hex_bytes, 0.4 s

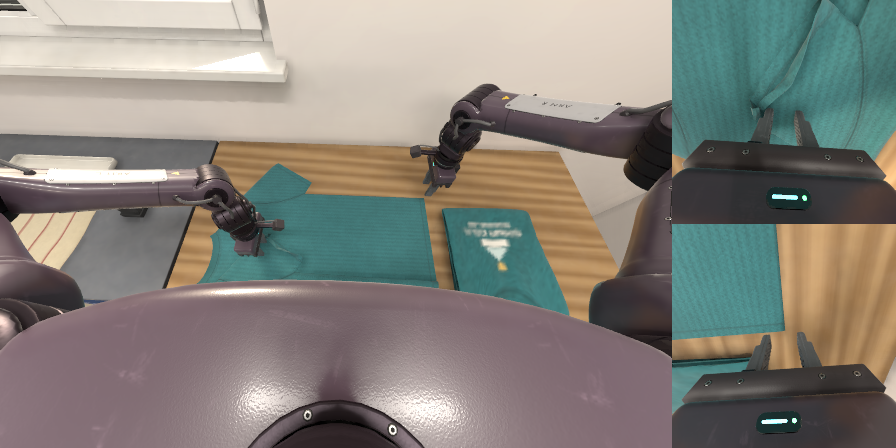R 295 594 419, -1 100 0, 4 0 100, 37. L -227 643 234, 0 100 0, -4 0 -100, 30. Base. Camera 664, 0 90 44, 100 0 0

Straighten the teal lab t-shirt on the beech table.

7FE7AA83A8077F981AB1380965A7F7800800800BA4800800800
